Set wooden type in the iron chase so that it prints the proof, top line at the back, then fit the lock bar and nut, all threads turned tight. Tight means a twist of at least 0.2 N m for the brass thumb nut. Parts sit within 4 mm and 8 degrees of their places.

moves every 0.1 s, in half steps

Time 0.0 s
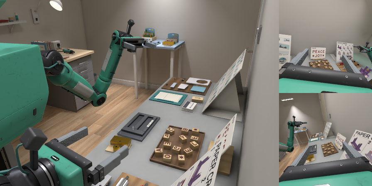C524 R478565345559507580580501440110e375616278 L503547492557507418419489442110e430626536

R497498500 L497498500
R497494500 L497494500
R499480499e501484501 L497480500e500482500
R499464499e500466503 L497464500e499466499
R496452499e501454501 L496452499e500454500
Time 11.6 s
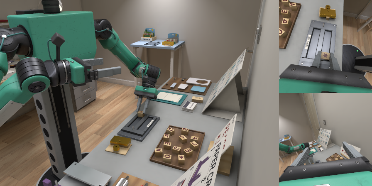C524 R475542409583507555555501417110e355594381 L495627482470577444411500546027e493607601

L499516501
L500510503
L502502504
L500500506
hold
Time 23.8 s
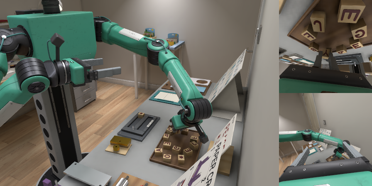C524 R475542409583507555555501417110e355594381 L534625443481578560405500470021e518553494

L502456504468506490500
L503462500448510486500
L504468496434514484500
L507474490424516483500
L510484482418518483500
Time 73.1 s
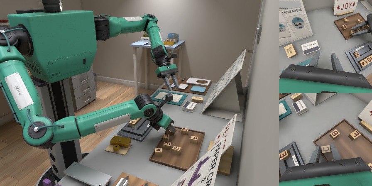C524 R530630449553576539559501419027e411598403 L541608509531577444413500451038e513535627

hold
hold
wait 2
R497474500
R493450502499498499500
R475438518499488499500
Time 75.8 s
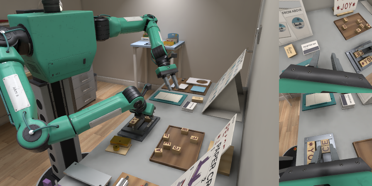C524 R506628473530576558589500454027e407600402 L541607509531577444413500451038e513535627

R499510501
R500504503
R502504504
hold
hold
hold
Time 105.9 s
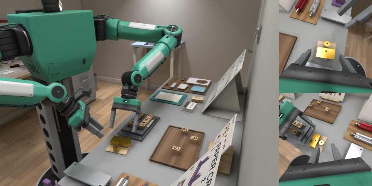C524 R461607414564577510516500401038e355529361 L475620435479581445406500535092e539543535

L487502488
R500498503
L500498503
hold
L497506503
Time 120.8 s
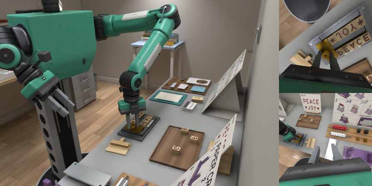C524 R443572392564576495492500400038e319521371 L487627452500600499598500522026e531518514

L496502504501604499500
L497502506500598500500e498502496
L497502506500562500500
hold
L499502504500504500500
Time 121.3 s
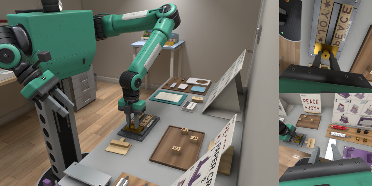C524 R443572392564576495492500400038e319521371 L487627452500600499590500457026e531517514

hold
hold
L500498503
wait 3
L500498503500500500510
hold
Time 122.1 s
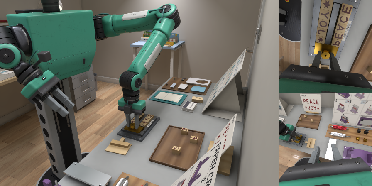C524 R443572392564576495492500400038e319521371 L487627452500600499590500457036e531517514

L500498503500496500500
L499500504500462500500
L499502504500420500500
L499502504500396500500e498504496
L500500503500390500500
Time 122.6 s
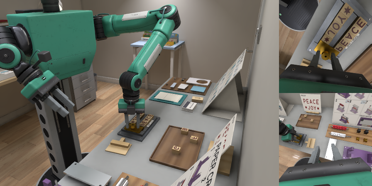C524 R443572392564576495492500400038e319521371 L487627453500600500600500505036e531518514

L499498501500390500500
L497498503500390500500e503506503
L499498504499390501500
L500498503499390501500e500506500
L500500503499388501500
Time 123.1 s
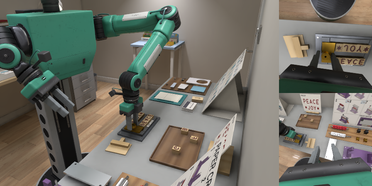C524 R443572392564576495492500400038e319521371 L487627453500600500548500588036e532519515

L500500503500388500500
L499500504500390500500e503506503
L500498503499390501500
L500498503499390501500e500504500
L500498503500390500500
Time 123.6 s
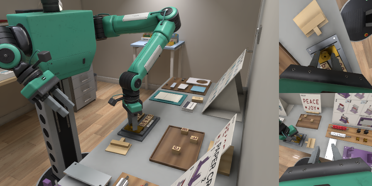C524 R443572392564576495492500400038e319521371 L487627453500600500449500586036e532520516

L499498501500390500500
L500498503499390501500e503508506
L500498503499390501500
L500498503500390500500
L499500504500388500500e501508501
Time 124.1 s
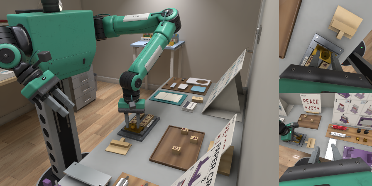C524 R443572392564576495492500400038e319521371 L487627453500600500400500501036e533522517

L500500503500388500500
L499498501500390500500
L500498503500390500500e501506501
L500498503500390500500
L500498503500390500500
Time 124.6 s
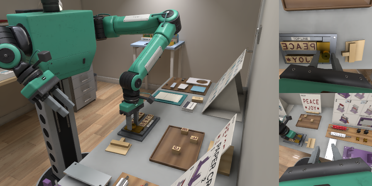C524 R443572392564576495492500400038e319520371 L487627453500600500448500415036e533524518

L500500503500390500500e503514506
L499500504500390500500
L497498503499390501500e503508506
L499498501499392501500
L500500503500426500500
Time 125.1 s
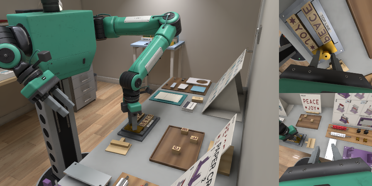C524 R443572392564576495492500400038e319520371 L487627453500600500545500411036e534527519

L500500503500470500500
hold
L500498503500500500464
hold
hold
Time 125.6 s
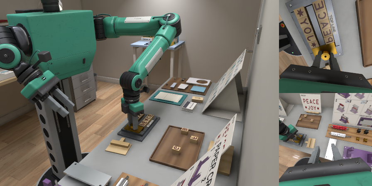C524 R443572392564576495492500400038e319520371 L487627453500600500557500418025e535527519

hold
L497498506500504500500
L497498506500538500500e497496494
L497498506500580500500
L497498506500604500500e495488490
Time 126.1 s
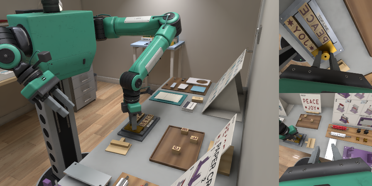C524 R443572392564576495492500400038e319521371 L487627453500600500522500402025e534526519

L497498506501612499500
L497498506501614499500
L497498506500612500500
L499500504500612500500e497492494
L499500504500612500500
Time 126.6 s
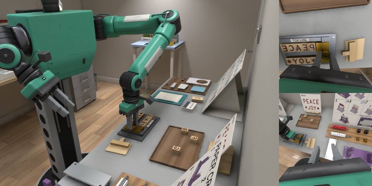C524 R443572392564576495492500400038e319520371 L487627453500600500428500431024e533524517

L499500504500612500500
L499500504500612500500e498494496
L499500504500612500500
L499500504500612500500
L499500504500612500500e497494494
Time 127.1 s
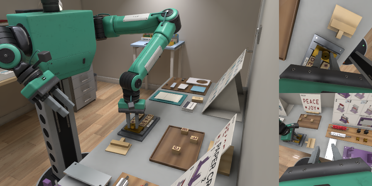C524 R443572392564576495492500400038e319520371 L487627453500600500404500526024e533522517

L499500504500612500500
L499500504500612500500
L499500504499612499500e497494494
L499500504499612499500
L497500506500612500500
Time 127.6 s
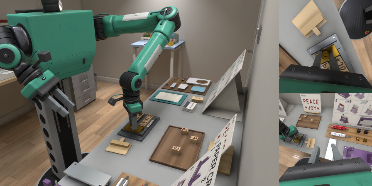C524 R443572392564576495492500400038e319520371 L487627453500600500473500596024e532520515

L497500506500610500500
L497500506500610500500e497494494
L497500506500612500500
L497500506500612500500
L497500506500612500500e497498494
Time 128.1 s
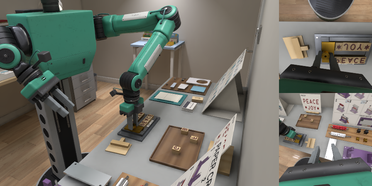C524 R443572392564576495492500400038e319520371 L487628453500600500568500573024e532519515

L497500506499612499500
L497500506499612499500
L497500506501612499500
L497500506501612499500e497494494
L497500506501608499500
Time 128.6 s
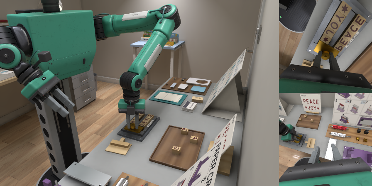C524 R443572392564576495492500400038e319521371 L487628453500600500598500479024e531518514

L497500506501574499500
L497500506499532499500
hold
hold
L500498503
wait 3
L500498503500500500500
hold
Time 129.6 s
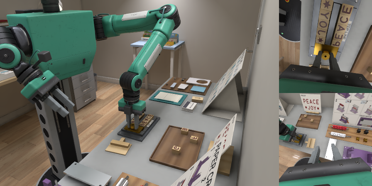C524 R443572392564576495492500400038e319521371 L487628453500600500590500457024e531518514

hold
hold
hold
L500498503500500500512
hold
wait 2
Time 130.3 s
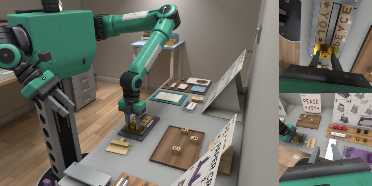C524 R443572392564576495492500400038e319521371 L487628453500600500590500457036e531518514

L500500503500480500500
L499500504500436500500
L497500506500402500500
L499498504500392500500e500500500
L500498503500390500500
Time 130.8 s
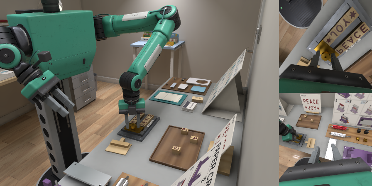C524 R443572392564576495492500400038e319521371 L487628453500600500599500517036e531518514

L499498501500390500500
L499498501500390500500
L500498503499388501500e501504501
L500500503499388501500
L499500504500390500500
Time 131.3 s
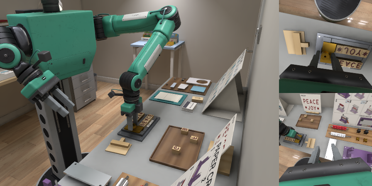C524 R443572392564576495492500400038e319521371 L487628453500600500536500593036e532519515

L499500504500390500500e501508501
L500498503500390500500
L500498503499390501500
L500498503499390501500e503506506
L499498501500390500500
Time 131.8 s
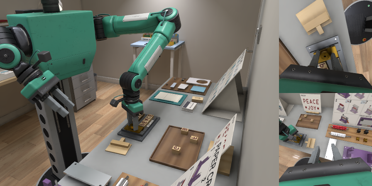C524 R443572392564576495492500400038e319521371 L487628453500600500439500579036e533521516

L499498501500390500500
L499498501500390500500e501506501
L500500503500388500500
L500500503500388500500
L499498504500390500500e501508501
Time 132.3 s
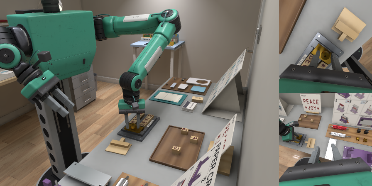C524 R443572392564576495492500400038e319521371 L487628453500600501400500499036e533523517

L500498503500390500500
L499498501499390499500
L500500503500390500500e503510506
L500498503499390501500
L500498503500390500500e503510506
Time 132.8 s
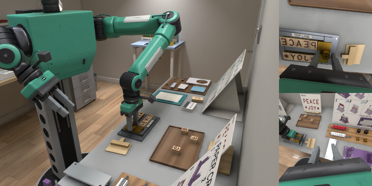C524 R443572392564576495492500400038e319521371 L487628453500600500458500409036e534525518

L500498503500390500500e501506501
L499500501500390500500
L499500501500390500500
L500500503500410500500e500510500
L500498503500452500500
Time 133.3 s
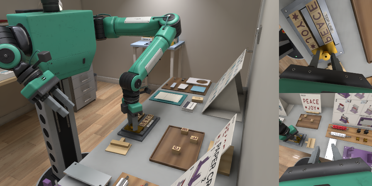C524 R443572392564576495492500400038e319520371 L487628453500600500551500414036e534528519

hold
hold
L500498503500500500464
hold
hold
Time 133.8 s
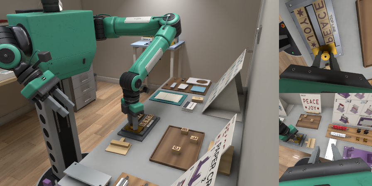C524 R443572392564576495492500400038e319521371 L487628453500600500557500418025e534527519

hold
L497498506500522500500
L497498506500564500500
L497498506500598500500e497490494
L497498506500610500500
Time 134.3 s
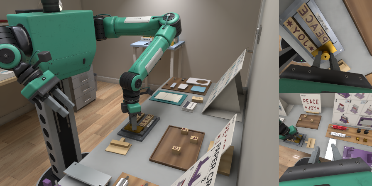C524 R443572392564576495492500400038e319521371 L487628453500600500520500402025e534526519

L497498506500612500500
L497498506500612500500e498490496
L497498506500612500500
L497500506500612500500
L497500506500612500500e497494494
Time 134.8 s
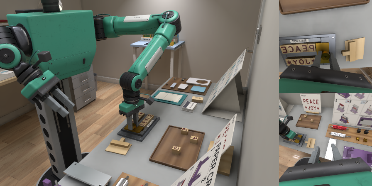C524 R443572392564576495492500400038e319521371 L487628453500600500426500432025e534524518

L497500506500612500500
L497500506500612500500
L497500506500614500500e498494496
L499500504500614500500
L499500501500612500500
